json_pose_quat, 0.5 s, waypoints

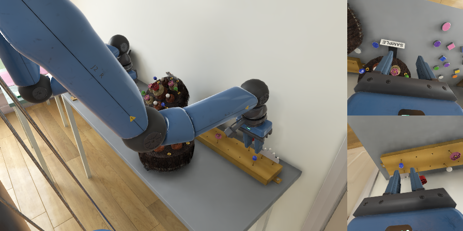R 615 -266 111, 26 2 -96, -6 100 0, 28. L 428 236 147, 7 0 -100, -5 100 0, 63. Camera 59 -595 620, 49 68 -54, 80 -59 -2
{"right": {"position": [0.615, -0.266, 0.111], "rotation": [0.133, -0.029, 0.991, 0.005], "gripper": 0.028}, "left": {"position": [0.428, 0.236, 0.147], "rotation": [0.035, -0.027, 0.999, 0.001], "gripper": 0.063}}

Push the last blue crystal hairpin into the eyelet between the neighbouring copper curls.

{"right": {"position": [0.624, -0.276, 0.066], "rotation": [0.131, -0.029, 0.991, 0.004]}, "left": {"rotation": [0.034, -0.027, 0.999, 0.002]}}
